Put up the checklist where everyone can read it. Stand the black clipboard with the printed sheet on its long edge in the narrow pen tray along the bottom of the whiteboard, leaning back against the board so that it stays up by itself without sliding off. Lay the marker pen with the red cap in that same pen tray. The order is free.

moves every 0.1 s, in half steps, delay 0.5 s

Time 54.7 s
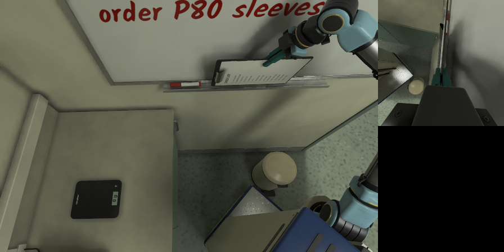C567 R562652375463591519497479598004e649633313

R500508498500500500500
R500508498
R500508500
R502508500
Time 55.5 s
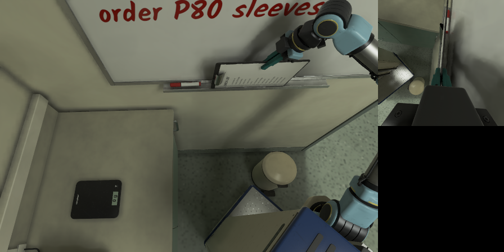C567 R562657375463591518497479598004e651635314

hold
hold
R500498498500500500514
hold
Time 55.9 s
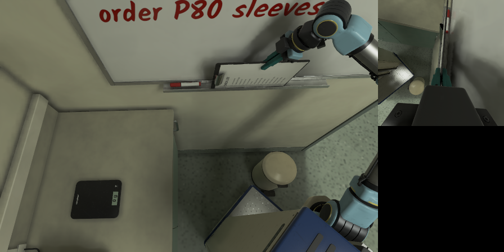C567 R562657375463591518497480598004e651635314

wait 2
R502498500502500500500
R501492504510500500500
R500486510520500502500
R499480516530500501500
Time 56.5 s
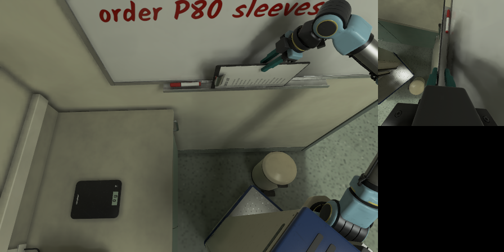C567 R562657375463591518497480598018e651635314

R500476522536500500500
R499476526538500501500
R501480531538500503500
R499482530538500503500e523488472
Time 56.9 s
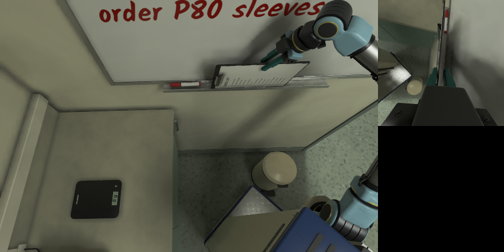C567 R562656376463590523497475597018e651634313

R499484528538500501500e519488471
R499486528538502501500e516486468
R502488525536502502500
R501492516532500502500
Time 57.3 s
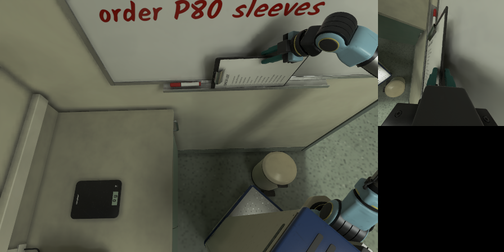C567 R562652381462581545498450587018e655630306

R500494510526500501500
R499490504516500501500
R500484500
R502476498
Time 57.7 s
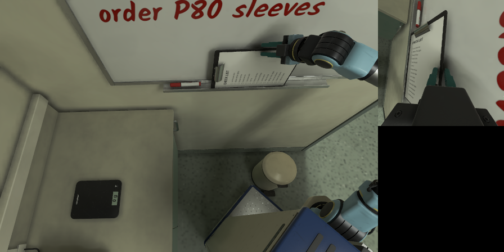C567 R561649387462567564498430572018e659627300

R501468496500500500512
R499462482
R500460465500500500525
R502462445
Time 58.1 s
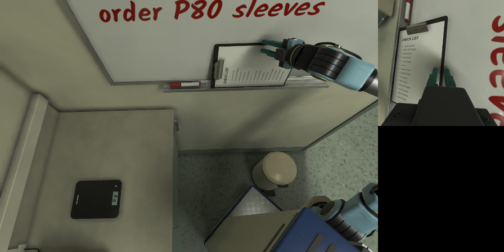C567 R561647390462553575499418557018e661624294

R505466430500500500524
R504474421
R503482425500500500520
R501490439
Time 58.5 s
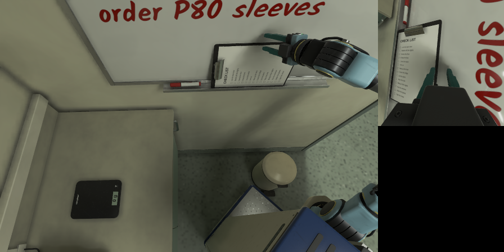C567 R561640387462553575499418557034e660624293

R502494458
R502498476
hold
hold
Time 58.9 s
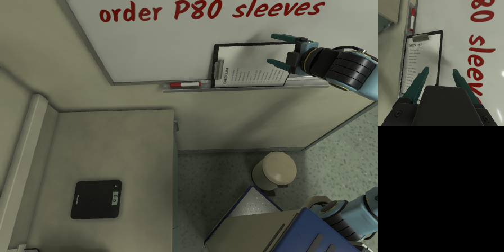C567 R562634373461553576499418557067e663621284

hold
hold
hold
hold
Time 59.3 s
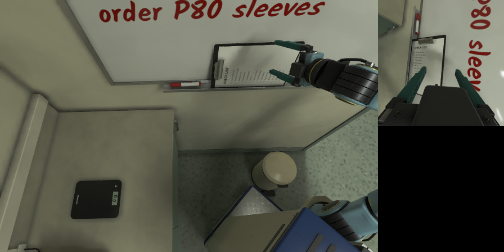C567 R562633365461553576499418557075e666620280

hold
hold
hold
hold
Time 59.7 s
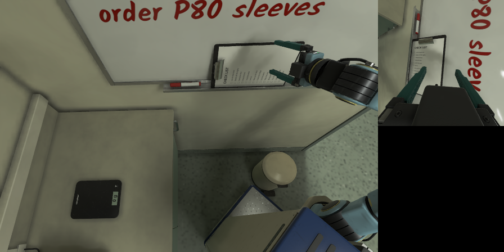C567 R562633365461553576499418557075e666620280

hold
hold
hold
hold
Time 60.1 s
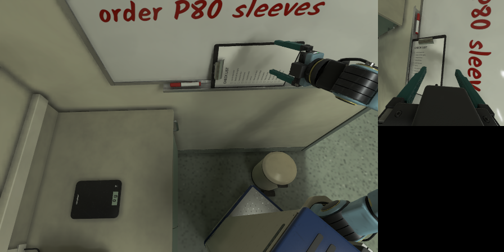C567 R562633365461553576499418557075e666620280

done
